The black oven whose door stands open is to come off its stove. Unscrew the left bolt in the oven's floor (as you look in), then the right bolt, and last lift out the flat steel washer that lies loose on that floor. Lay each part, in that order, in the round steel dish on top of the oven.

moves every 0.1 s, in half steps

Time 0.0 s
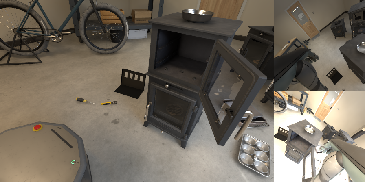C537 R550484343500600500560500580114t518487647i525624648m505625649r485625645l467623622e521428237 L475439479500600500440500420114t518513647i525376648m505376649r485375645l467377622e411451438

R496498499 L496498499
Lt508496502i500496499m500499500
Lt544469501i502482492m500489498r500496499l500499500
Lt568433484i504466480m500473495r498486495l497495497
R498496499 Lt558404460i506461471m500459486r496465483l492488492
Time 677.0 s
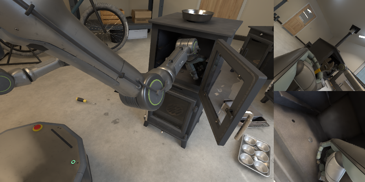C537 R583603422540591489541493591003t510540628i531568630m508553587r488549578l475548571e504562335 L463580440580500440441517421004t521462629i522433630m508447574r488448566l474450560e351590386

Rt510497500i491504500
Rt499500500i501500500
Rt501500500i499501500m500499501r500499500
Rt503500501i496502500r500499501l500499500 Lt501476486i505524482
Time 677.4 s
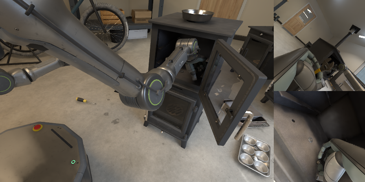C537 R583603422540591489541493591006t515538628i527572630m508552588r488549578l475548571e504562335 L463580440580500440441518421004t521462629i522433630m508447574r488448566l474450560e351590386

hold
hold
R498494499t501500500
hold
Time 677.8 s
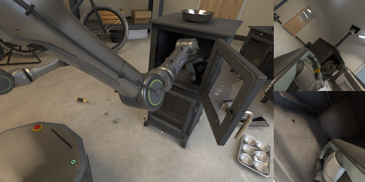C537 R583602422540591489541493591007t521538628i521574630m508552588r488548579l474547571e504562335 L463580440580500440441518421003t518461628i523432631m508447574r488448566l474450560e351590386

hold
hold
Ri500499500
Rt500504500i501496500
Rt500505500i501495500
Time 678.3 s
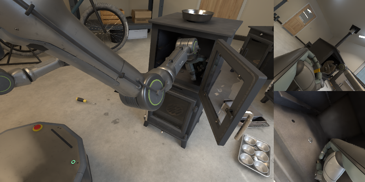C537 R583602422540591489541493591005t521539629i522572630m508552588r488548579l474547571e504562335 L463580439580500440441518421003t518461628i523432631m508447574r488448566l474450560e351590386

Ri501495500
Rt500499499i500495500
Rt500500499i500498499
Rt500504497i500496497m500500498r500500498l501500498 Lt506477487
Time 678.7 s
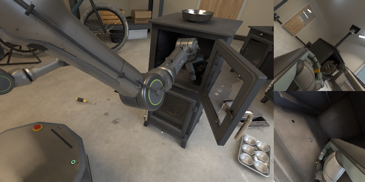C537 R583602423540591489541493591004t520538628i522568630m508552588r488548579l474547571e504562335 L463580440580500440441517421003t518461628i523432631m508447574r488448566l474450560e351590386

Rt501508496i501495496m500500496r500500496l501500497
Ri501494497
Rt501508497i501493497m500500496r500500496l501501497
Rm500500496r500500497l501501497
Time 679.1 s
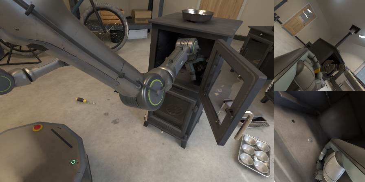C537 R583602422540591489541493591004t520539628i522569630m508552583r488548574l475547567e504562335 L463580440580500440441518421004t520461628i523432631m508447574r488448566l474450560e351590386

Rm500500496r500500497l501501497
Rm500500496r500501497l500500497
hold
Rm500500496r500501497l500500497
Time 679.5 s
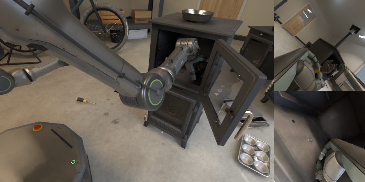C537 R583602422540591489541493591003t520539628i522569630m508552579r489549570l475548564e504562335 L463580440580500440441518421004t520461628i523432631m508447574r488448566l474450560e351590386

hold
Rm500501497r499501497l500501498
hold
hold
Rm500501499r500502499l500501499
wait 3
Rt501507497i501494497m500500501r500500501l500500501
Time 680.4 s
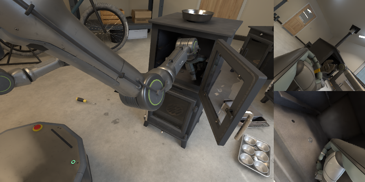C537 R583602422540591489541493591004t520539628i522569630m508554574r488551567l474550561e504562335 L463580440580500440441518421004t520461628i523432631m508447574r488448566l474450560e351590386

Rt500499499i500502499m500500502r500499502l500499502
Rt500497500i500505500m500499503r500499503
Rm500499503l501499502
Rt501497501i499503501m500500503r500500502l501500502
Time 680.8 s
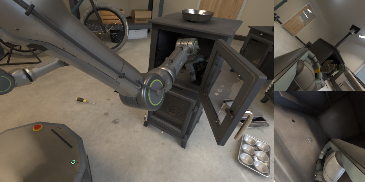C537 R583602422540591489541493591009t520536628i522573630m508553578r488550570l474548563e504562335 L463580440580500440441518421004t520461628i523432631m508447574r488448566l474450560e351590386

Rr500500502l501500502
Rt502499500m500500502
Rt501502499i501497499m500500502r500499502l500500501
Rt500506498i501493498l500500501
Rt500511497i502489497
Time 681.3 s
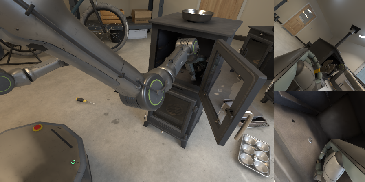C537 R583602422540591489541493591006t522538628i522570629m508553581r488549572l474548565e504562335 L463580440580500440441518421004t520461628i523432631m508447574r488448566l474450560e351590386

Rt498510498i501490497m500500501r500500501 Lt506476487i505524482
Rl501500501
Rt498507498i502492497
Rt498507497i503492496m500500501
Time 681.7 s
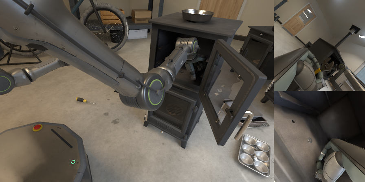C537 R583602422540591489541493591001t521541628i522568630m508553581r488549573l475548566e504562335 L463580439580500440441518421004t522462629i522433630m508447574r488448566l474450560e351590386

Rt496508497
Ri503492496
R501500498t496509497i502492496
Rt498510497
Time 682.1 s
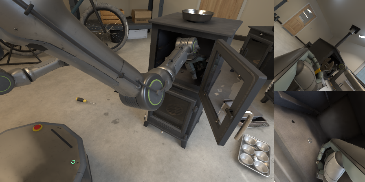C537 R583602423540591489541493591000t516542628i527566630m508553582r488549573l475548566e504562335 L463580439580500440441518421004t523462629i522433630m508447574r488448566l474450560e351590386

R500500500499500502500t499510497i500492496
Rt496501500i503500500r500500501
Rt495498500i504502500
Rt494497500i504504501
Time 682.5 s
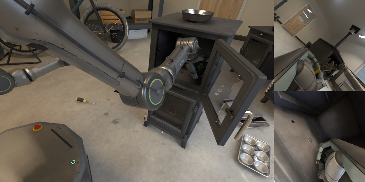C537 R583602423539591489541494591000t511543628i531564629m508553582r488549574l475548566e505562335 L463580440580500440441518421004t523462629i522433630m508447574r488448566l474450560e351590386

Rt498495500i502505501
R499498497t504495500i497506500
Rt510496500i491505500
Rt512497500i489504500
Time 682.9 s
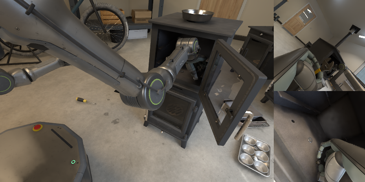C537 R583602422539591489541494591007t513537628i529572630m508553582r488549574l475548566e505562335 L463580440580500440441518421004t523461629i522433630m508447574r488448566l474450560e351590386

Rt509499500i493500500
Rt504503499i497495499
Rt502509498i501491498
Rt501511497i502489497
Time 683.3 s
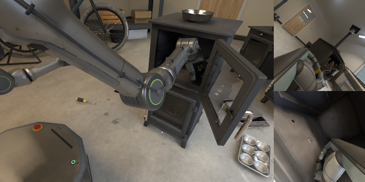C537 R583602422539591489541494591004t522539627i522569629m508553582r488549574l475548566e505562335 L463580440580500440441518421004t523461629i522433630m508447574r488448566l474450560e351590386

Rt498508498 Lt502476487
Rt498507498
R498500499t497508497
Rt496508497i502492496
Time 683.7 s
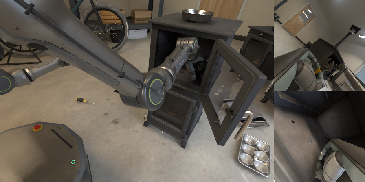C537 R583602422539591489541494591002t521541628i522568630m508553582r488549574l475548566e505562335 L463580439580500440441518421004t522461629i522433630m508447574r488448566l474450560e351590386

Rt496509497i503491496
Rt496509497
Rt496510497i502491496
Ri501491496
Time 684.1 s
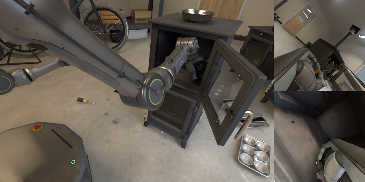C537 R583602423539591489541494591000t516541629i527566630m508553582r488549574l475548566e505562335 L463580440580500440441518421004t522462629i522433630m508447574r488448566l474450560e351590386

Rt499511496
Rt496500500i504501500
Rt495497500i505504501
Rt496496500
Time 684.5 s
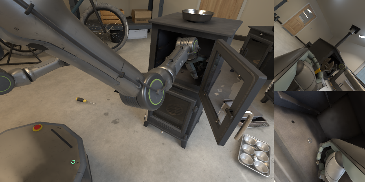C537 R583602422539591489541494591000t510543628i531565629m508553582r488549574l475548566e505562335 L463580440580500440441518421004t522462629i522433630m508447574r488448566l474450560e351590386

Rt501495500i500506501
Rt508496500i493506500
Rt512496500i489505500
Rt511498500i491502500
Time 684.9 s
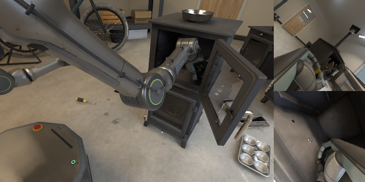C537 R583602422539591489541494591008t516537629i526573630m508553582r488549574l475548566e505562335 L463580439580500440441518421004t522462629i522433630m508447574r488448566l474450560e351590386

Rt505501499i495497499
Rt502507498i499492498 Lt501476486
Rt500510497i501489497
Rt499509498i502491497
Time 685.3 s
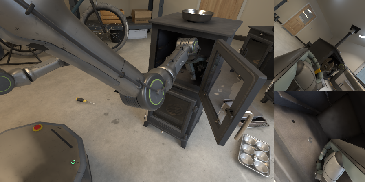C537 R583602422539591489541494591004t522539628i522568629m508553582r488549574l475548566e505562335 L463580439580500440441518421004t522462629i522433630m508447574r488448566l474450560e351590386

Rt498509497
hold
Rt497509496i502492496
Rt497510496i503491496
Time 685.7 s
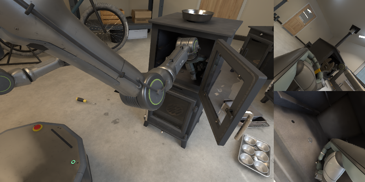C537 R583602422539591489541494591003t520539629i523568630m508553582r488549574l475548566e505562335 L463580439580500440441518421004t522462629i522433630m508447574r488448566l474450560e351590386

Rt496511496
Ri502491497
Rt498512496i501491497
hold
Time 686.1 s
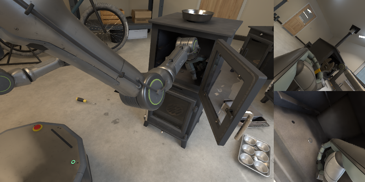C537 R582602423539591489541494591000t515542629i528565630m508553582r488549574l475548566e505562335 L463580440580500440441518421004t522462629i522433630m508447574r488448566l474450560e351590386

Rt496501499i503500500
Rt494499499i504503500
Rt494497500i504505501
Rt499495500i502506501
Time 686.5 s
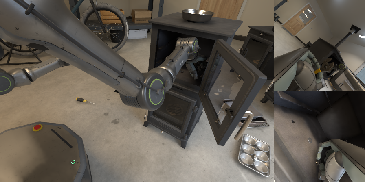C537 R583602423539591489541494591000t508542628i532565629m508553582r488549574l475548566e505562335 L463580440580500440441517421004t522462629i522433630m508447574r488448566l474450560e351590386

Rt506495500i496507501
Rt511496500i490505500
Rt512497500i490504500
Rt508500500i494500500
